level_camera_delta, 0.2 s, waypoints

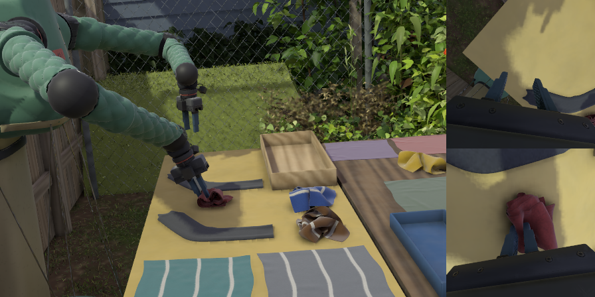R -113 654 1805, 38 93 -5, 92 -38 -11, 12. L -163 537 2250, 0 100 1, 61 1 -79, 50. Base. Camera 679, -2 27 96, 100 8 0

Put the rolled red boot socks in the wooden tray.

R507467499500500501488 L500500500500501500500
